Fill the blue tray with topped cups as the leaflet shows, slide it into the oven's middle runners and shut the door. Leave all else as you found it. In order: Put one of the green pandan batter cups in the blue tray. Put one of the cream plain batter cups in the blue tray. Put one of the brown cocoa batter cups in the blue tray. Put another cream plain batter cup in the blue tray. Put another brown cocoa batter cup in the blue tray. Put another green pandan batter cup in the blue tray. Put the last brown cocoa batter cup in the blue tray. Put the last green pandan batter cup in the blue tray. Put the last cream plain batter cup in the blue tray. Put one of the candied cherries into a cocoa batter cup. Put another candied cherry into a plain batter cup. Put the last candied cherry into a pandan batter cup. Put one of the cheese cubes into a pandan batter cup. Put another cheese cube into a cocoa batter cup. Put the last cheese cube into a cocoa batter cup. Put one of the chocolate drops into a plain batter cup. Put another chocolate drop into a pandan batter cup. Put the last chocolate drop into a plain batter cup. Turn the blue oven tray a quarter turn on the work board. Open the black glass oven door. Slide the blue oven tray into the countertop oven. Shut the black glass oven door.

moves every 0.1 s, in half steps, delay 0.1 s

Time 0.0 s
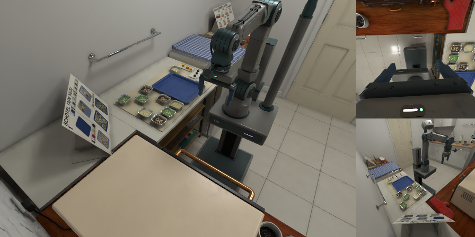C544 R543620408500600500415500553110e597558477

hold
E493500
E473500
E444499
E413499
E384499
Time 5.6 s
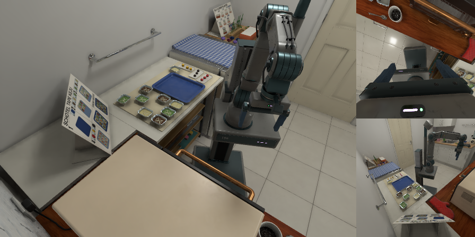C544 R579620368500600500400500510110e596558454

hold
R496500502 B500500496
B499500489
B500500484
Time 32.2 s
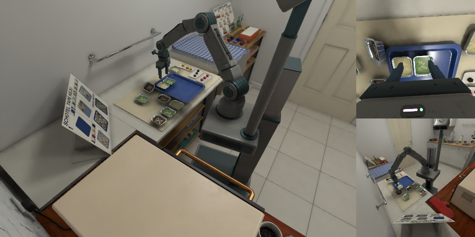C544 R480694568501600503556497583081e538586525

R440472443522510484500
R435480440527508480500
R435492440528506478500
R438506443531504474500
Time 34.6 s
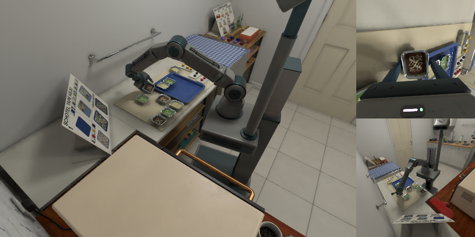C544 R457705549536582545550443565079e504608498

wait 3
R501500502500500500497
hold
hold
R499484498493500505500
R497466497485498512500
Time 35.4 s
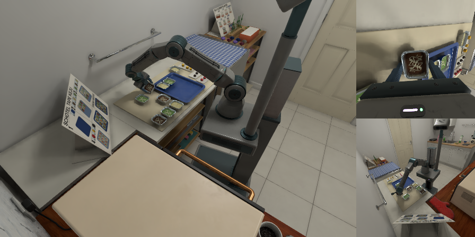C544 R457705548535583543551445566069e505607499

R499446498475498519500
R508440504470498523500
R533452529472498522500
R562474550476498517500e575446559
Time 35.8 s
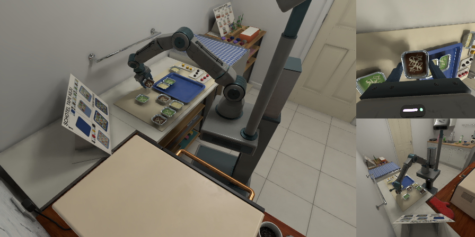C544 R458694549522593529556464575069e517593507

R581492567481498513500e574458561
R587502574485498512500
R589506575487498511500
R591508572487500511500
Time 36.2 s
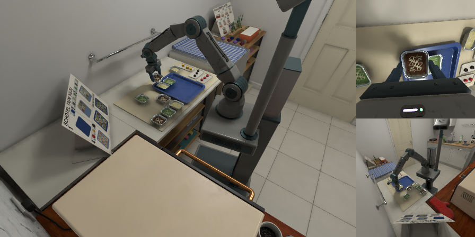C544 R475693564512598516557479579069e533586519

R591508572484500510500
R589506573484498510500
R581506569486498509500
R574506561490500508500
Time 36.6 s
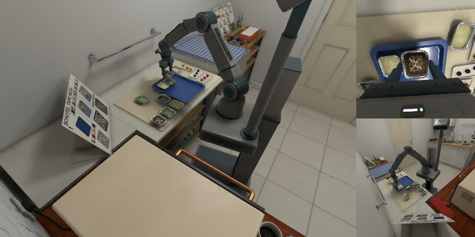C544 R494694579505600506558493581069e546585530

R556506544492500507500
R538504531495500504500
R518500515
R506498504500500500500
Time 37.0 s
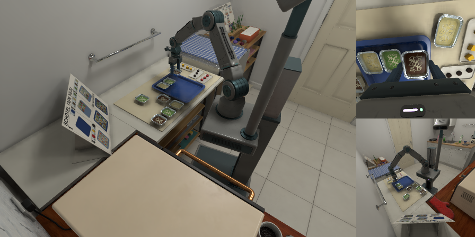C544 R505695588501600501558499582069e553586536

R500498500
hold
R498504501
R496522499498500501500
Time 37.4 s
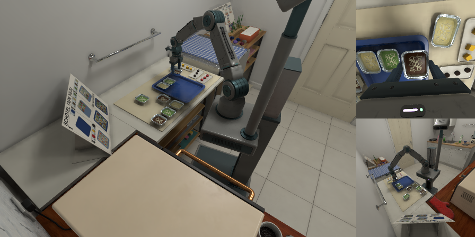C544 R505695589500600501558499582069e552586536

R496542499498498501500
R496546499
R497536499
R497524497
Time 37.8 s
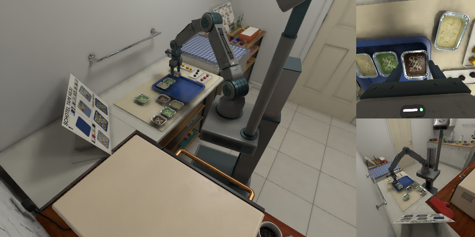C544 R504703588500600500557500582069e550590539

R497516497
R499508496
R501504497500500500504
hold
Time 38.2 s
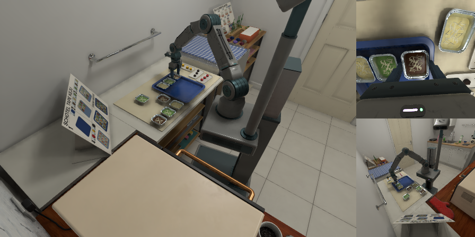C544 R503706588500600500557500582071e549591539

R500500500497500503500
R500494500486500509500
R500490500478500516500
R496492495483500512500
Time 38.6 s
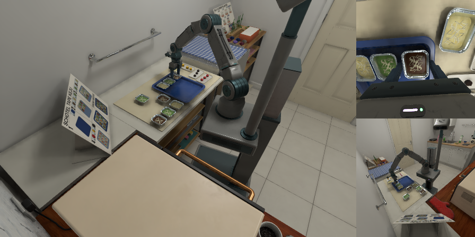C544 R503706588496600493557508582073e554592543

R491496486
R489498487
hold
R500500500
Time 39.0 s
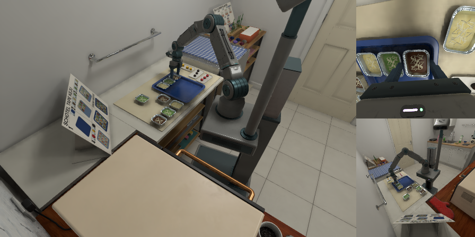C544 R502705586492599488556514582073e555593543

hold
R499496498
R500478500
R501456504500502500503
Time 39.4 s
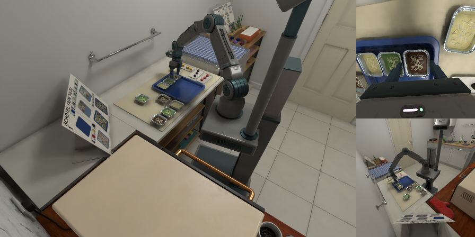C544 R502704586492599488556514581073e555592543

R500440525502504499500
R501440552505508496500
R502464584508514493500e491522516
R502494603509518490500e480548534
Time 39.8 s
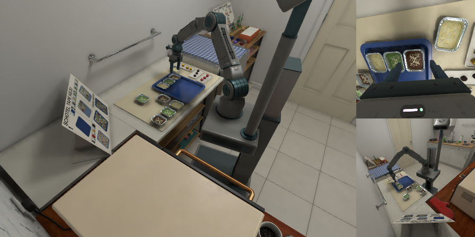C544 R502692596494600492562510578076e555591542

R503510601509518490500e475556536
R504510583510514492500e476550529
R502504561509510495500
R501504540505508496500
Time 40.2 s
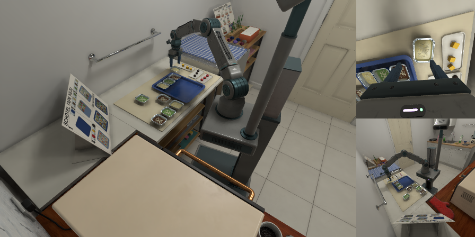C544 R503693613499600498569502572076e551602549

R501502521
hold
hold
R500500500
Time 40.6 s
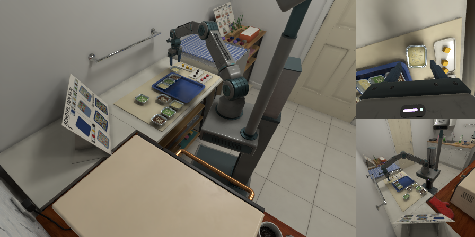C544 R503694617500600499571501570076e550604550

R498504501502500499507
R499526504502502499500
R501550508
R501560508500502500500
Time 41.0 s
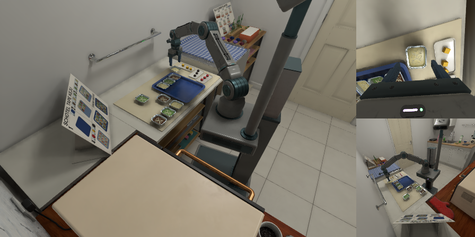C544 R503697618500600500572500569083e549607551

R499552503
R498534501
R500518500
R500508500
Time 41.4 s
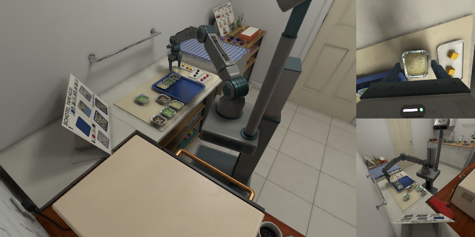C544 R503707619500600500572500569083e547611553

hold
hold
R500498500500500500484
hold
